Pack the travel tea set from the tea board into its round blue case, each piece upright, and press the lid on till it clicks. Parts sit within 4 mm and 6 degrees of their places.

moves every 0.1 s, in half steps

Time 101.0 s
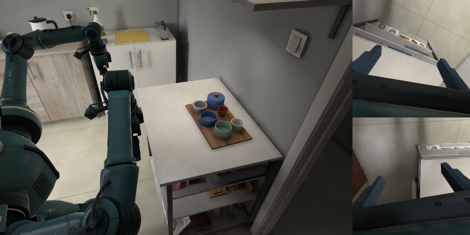C540 R466624366500600501456499590110e471602298 L419629471500600499457501590110e346585460

hold
B500501498
B501503492
B502507484
B502510476
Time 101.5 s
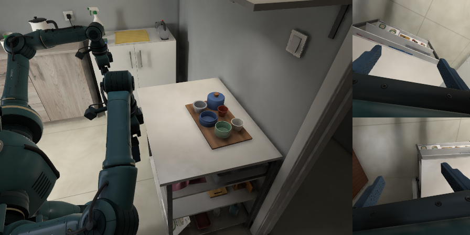C540 R466624365500600501458499591110e470602297 L422629471500600499459501591110e348585462

B503514468
B504517460
B505520453
B506522447
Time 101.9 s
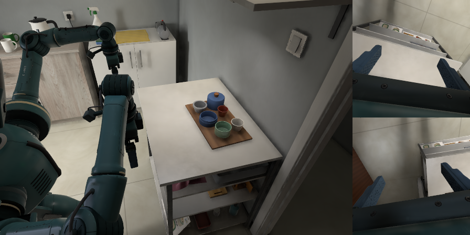C540 R466624360500600501468499595110e462602292 L434629470500600499469501595110e360585470

B506524440
B507527435
B508529429
B509531425
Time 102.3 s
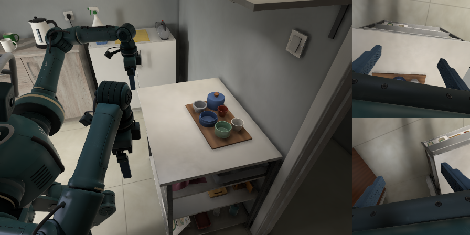C540 R466624352500600501487499599110e449602286 L455629466500600499488501599110e382585480

B509533421
B509534419
B510534417
B510535415
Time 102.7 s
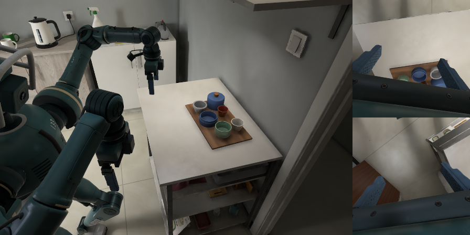C540 R463624342500600501511499599110e431602282 L479629456500600499512501599110e412585486

B510535415
B510535415
B510535416
B510534417
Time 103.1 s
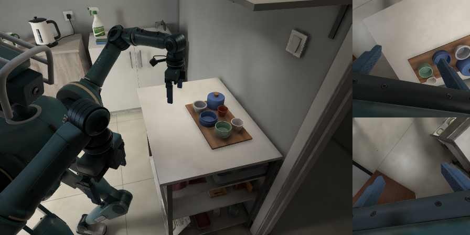C540 R458624333500600501535499594110e412602283 L502629439499600500536501593110e444585485

B510533420
B509531423
B508530428
B507528432
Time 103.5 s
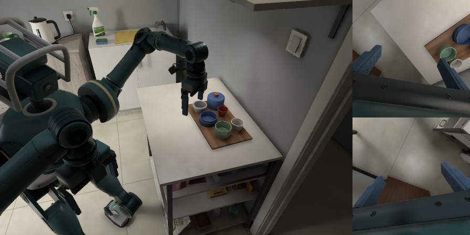C540 R451624326501600500556499583110e395602288 L518629419499600500556501583110e472585477

B507526438
B506523443
B505521450
B504518457
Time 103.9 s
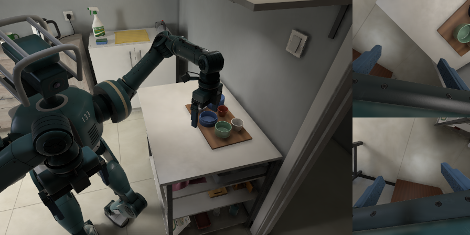C540 R445624322501600500569499572110e383602294 L527629402499600500570501572110e492585468

B504515464
B503511472
B502508480
B501505489
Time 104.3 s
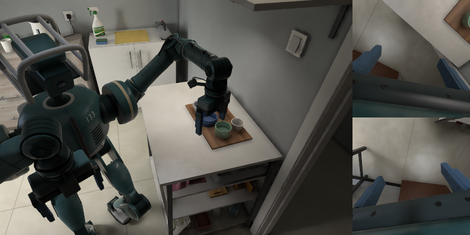C540 R442624320501600500575499566110e378602297 L531629393499600500576501565110e501585461

hold
hold
hold
hold
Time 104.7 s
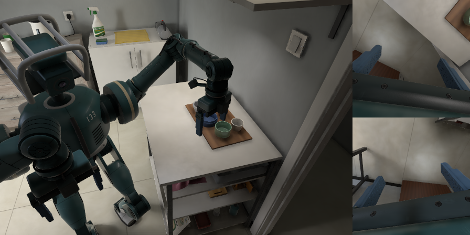C540 R442624320501600500575499566110e377602298 L531629392499600500576501565110e502585461

hold
L505508509500506500494
L511518522500514500500
L523534543500522500500
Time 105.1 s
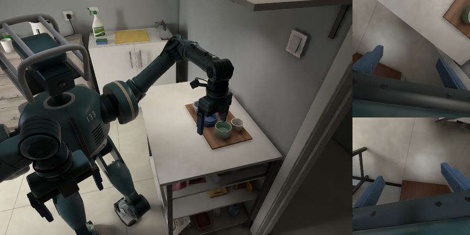C540 R442624320501600500575499566110e377602298 L532632395499600500580501560104e503587463

L531548559500526500500
L539560573500530500500
L542566580500534500500
L543568584502538499500
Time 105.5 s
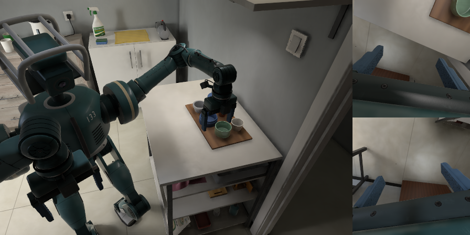C540 R442624320501600500575499566110e377602298 L541644411499600499592501539104e506600475

L544568586502540499500
L543568584502540499500
L546570585502540499500
L546570585502542499500
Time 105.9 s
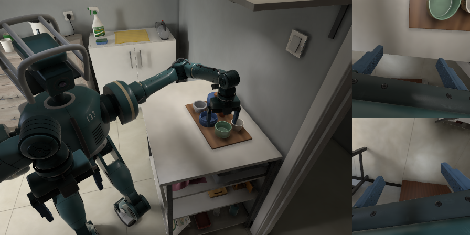C540 R442624320501600500575499566110e377602298 L550659429500600499600500510104e507622486

Re500500500 L542568580502542499500e501644508
L538566575503538501500e491608505
L536560576503534501500e486568508
L531548563502532499500e482540514
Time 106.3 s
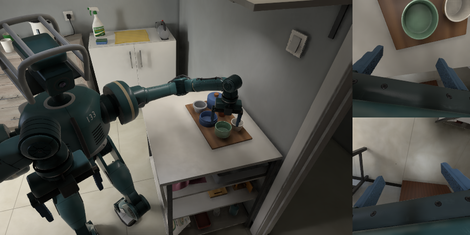C540 R442624320501600500575499566110e377602298 L558672444499600499598501482104e506647488

L526536550502528499500e485520512
L518524534502522499500e491504510
L512514519502516499500e494500507
L505506509502510499500e497498503
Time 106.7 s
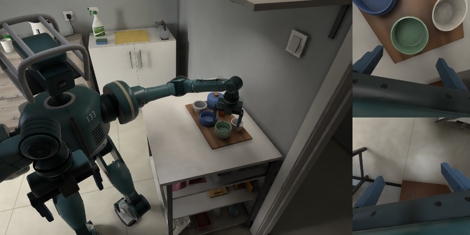C540 R442624320501600500575499566110e377602298 L561677450500600500594500467104e504649490

hold
hold
hold
L499498513e494502507
L497498525e489506511
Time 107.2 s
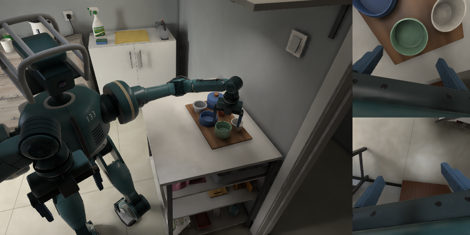C540 R442624320501600500575499566110e377602298 L561677452500600500594500466104e503649491

L496500527e487510511
L498500522e490508508
L499500513e493506505
Le497498503
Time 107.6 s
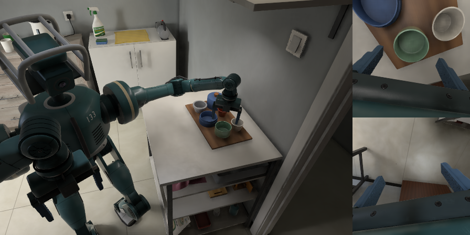C540 R442624320501600500575499566110e377602298 L561677456500600500594500467104e502651492

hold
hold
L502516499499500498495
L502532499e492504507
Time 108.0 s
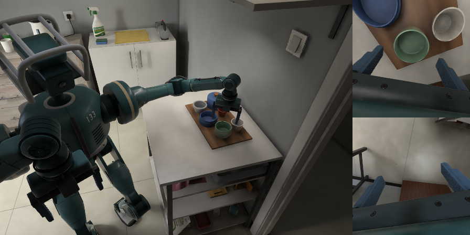C540 R442624320501600500575499566110e377602298 L561678456500600500594500467101e501651493

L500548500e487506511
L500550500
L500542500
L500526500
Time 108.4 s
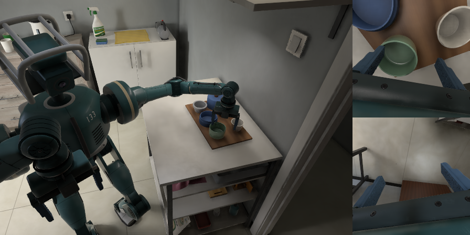C540 R442624320501600500575499566110e377602298 L561687456500600500594500467099e499653494

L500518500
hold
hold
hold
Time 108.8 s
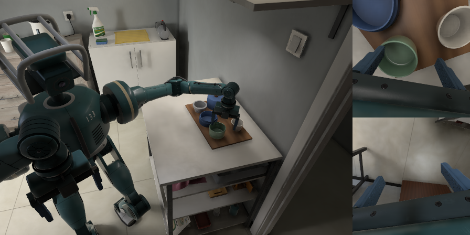C540 R441624320501600500575499566110e377602298 L560687456499600501594501466099e500652494

L502500499
L497486499
L481474495
L462470491e485506512
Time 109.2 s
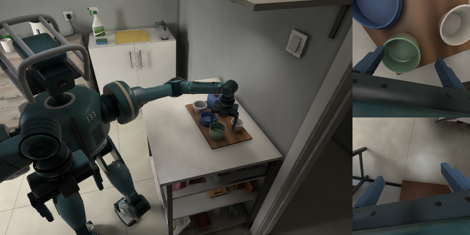C540 R442624320501600500575499566110e377602298 L558684456500600500594500466099e499653494

L464484490e484500515
L474500495e489498511
L488504496
hold
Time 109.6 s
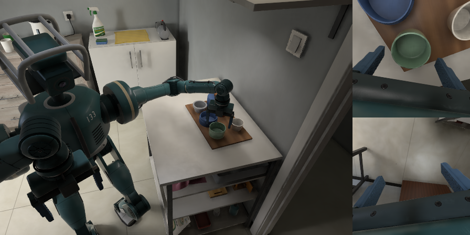C540 R442624320501600500575499566110e377602298 L553683455501600500594499467099e496653497

hold
hold
L500508500
L500516500e494496507
L500524500e496494506
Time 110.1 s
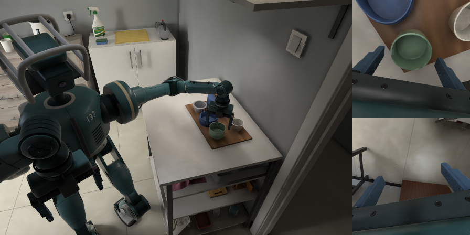C540 R442624320501600500575499566110e377602298 L553685454500600500594500467099e496653497

L500526500e494496507
L500522500e497498503
L500514500
L500508500
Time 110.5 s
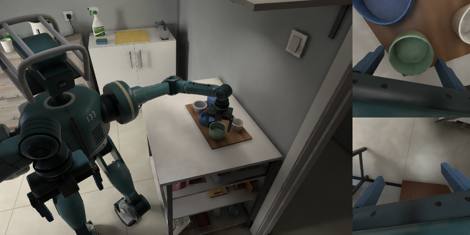C540 R442624320501600500575499566110e377602298 L553689454500600500594500467099e495653498

hold
hold
hold
L500500500500500500472
hold
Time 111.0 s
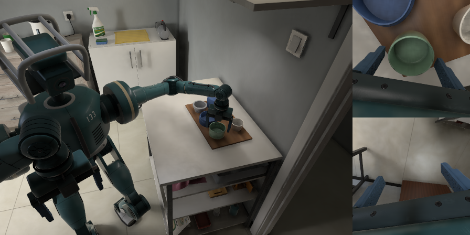C540 R442624320501600500575499566110e377602298 L553689454500600500594500467092e495653498

hold
hold
hold
hold
L500492500
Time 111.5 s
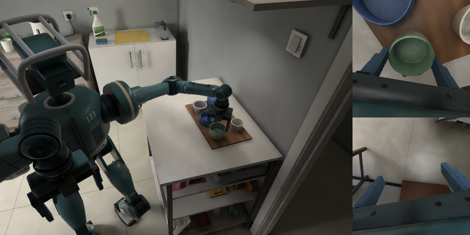C540 R442624320501600500575499566110e377602298 L553689454500600500594500467082e495653498

L500480500
L498456505
L494432517
L486430542e494494507
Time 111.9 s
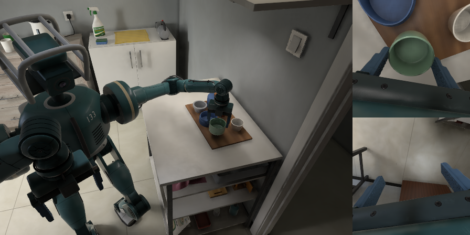C540 R442624320501600500575499566110e377602298 L552681456500600500594499467082e495652498

L479452568e472490526
L477478578501500502500e458488536
L477494569e460494530
L484500551e466496524
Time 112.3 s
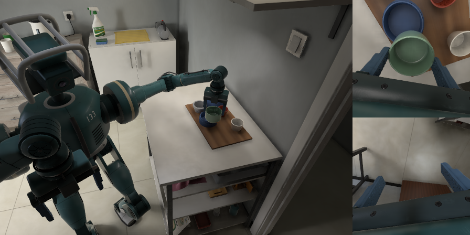C540 R442624320501600500575499566110e377602298 L548674471500600500594500466082e488651503

L489504532e481504512
L496504517e490504506
hold
hold
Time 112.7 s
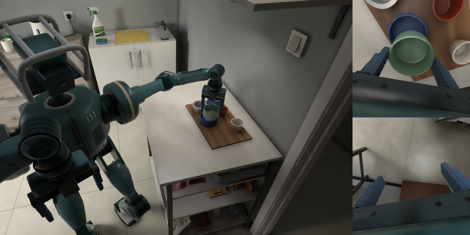C540 R442624320500600500575500566110e377603298 L547675475500600500594500466082e485651505

hold
L496500512
L493500526
L492498529e481496512
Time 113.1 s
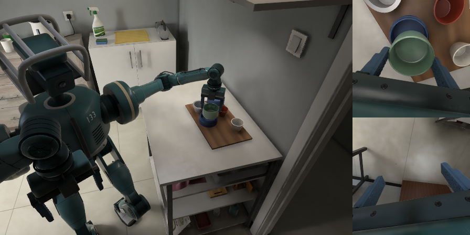C540 R442624320501600500575499566110e378602298 L546675478500600500594500467082e484652506

L494498524
L497498514
hold
hold
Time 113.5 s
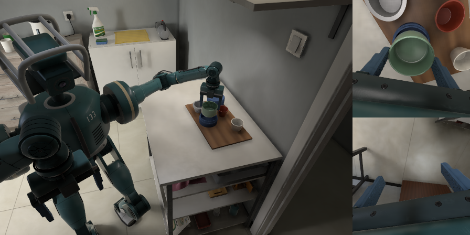C540 R442624320501600500575499566110e377602298 L545675481500600500594500466082e482651507

hold
L499508498
L499520498
L500534500e493520498
L500542500e490528497
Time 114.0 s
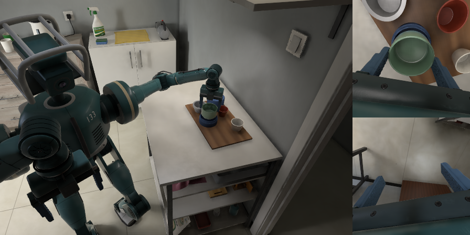C540 R442624320501600500575499566110e377602298 L545679481500600500594500467082e481653507

L500542500
L500534500
L500524500
L500516500
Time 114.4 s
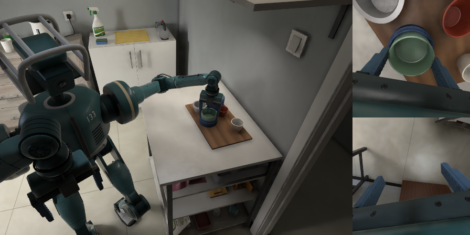C540 R442624320501600500575499566110e377602298 L545687481500600500594500467082e479656507

L500508500
L500506500500500500515
hold
hold
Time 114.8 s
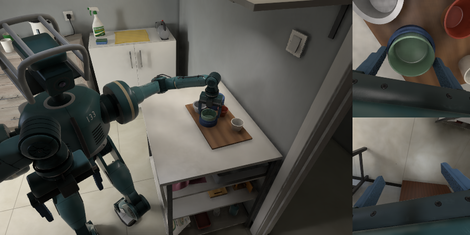C540 R442624320501600500575499566110e377602298 L545688481500600500594500467096e479656507

hold
hold
hold
L498486501
L497472508
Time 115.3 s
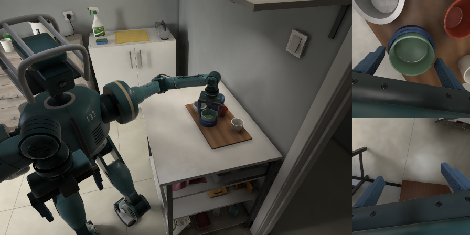C540 R442624320501600500575499566110e377602298 L545687481500600500594500467097e479656507

L488464535500500500505
L477468567500500500500
L468480590
L467494592500500500497e456498519
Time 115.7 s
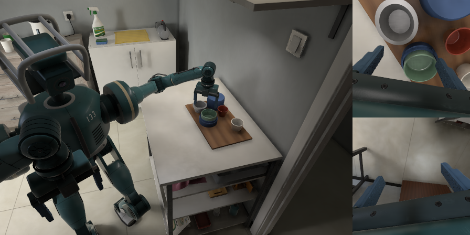C540 R442624320501600500575499566110e377602298 L540681496500600500594500467101e474657509

L471510580
L480518559
L490522534
L495520515
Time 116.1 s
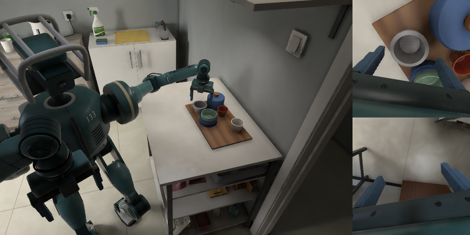C540 R442624320501600500575499566110e377602298 L536685506500600500594500466099e467658512

L498512505
hold
hold
hold
L497512499
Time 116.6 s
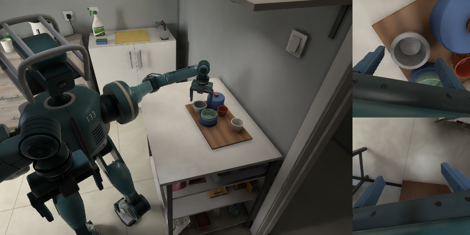C540 R442624320501600500575499566110e377602298 L536686507500600500594500466099e466658512

L496524500
L496526500
L499520498
hold
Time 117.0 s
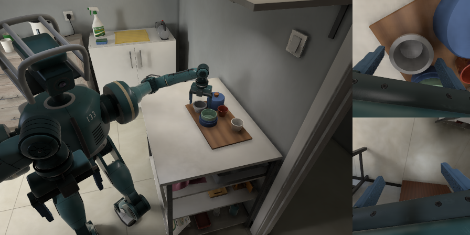C540 R442624320501600500575499566110e377602298 L535691506500600500594500466099e465660512

L500504500
hold
hold
L500498500500500500472
hold
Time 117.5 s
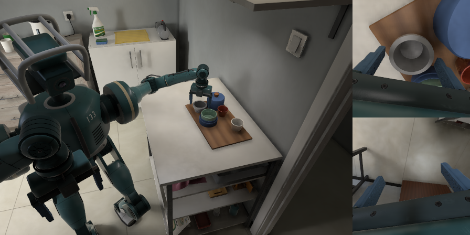C540 R442624320501600500575499566110e377602298 L535691506500600500594500467092e464660512

hold
hold
hold
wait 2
L500490500
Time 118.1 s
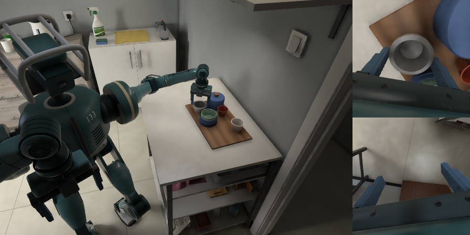C540 R442624320501600500575499566110e377602298 L535691506500600500594500467081e464660512

L502474499
L503448492
L506430483e523464504
L514430460e527452504
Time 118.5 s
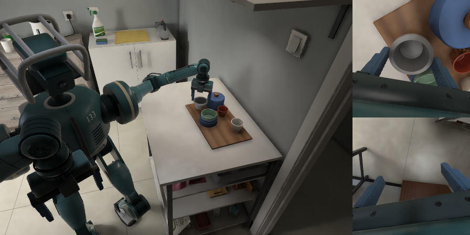C540 R442624320501600500575500566110e377602298 L536681505500600500594500467081e468656512

L514454460e524462501
L509482479
L503498497
hold
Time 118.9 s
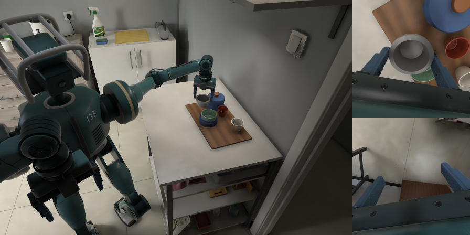C540 R442624320501600500575499566110e377602298 L538675500500600500594500467081e471651512

hold
hold
R500498500
R500492500 L500502500
R500486500e500486500 Le494490502
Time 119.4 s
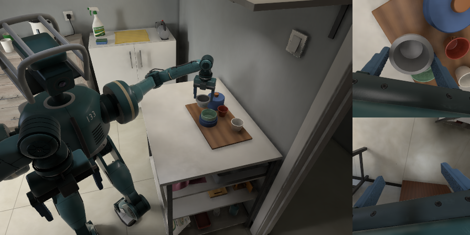C540 R442623320500600500575499566110e378602298 L538675500500600500594500467081e471651512

R500482500e499480498 Le490484502
R500478500e499476498 Le490480502
R500474500e500474500 Le490482502
R500468500e500468500 Le490478502
